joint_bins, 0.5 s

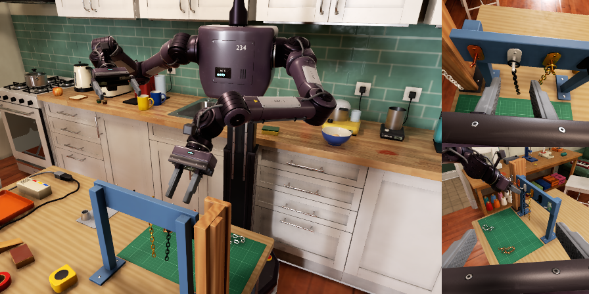R joints -36 56 61 127 -64 27 -118, 423 -302 1298, 60 70 -39, 77 -64 3, 110. L joints 63 21 -67 80 -44 -51 -80, 686 7 1129, 72 -14 -68, -19 -98 0, 40. Torso joints 905. Camera 1257 273 1540, -88 -25 -41, -27 96 1

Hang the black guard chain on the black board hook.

128 128 128 128 128 128 128 255 128 129 128 126 129 131 126 93 128
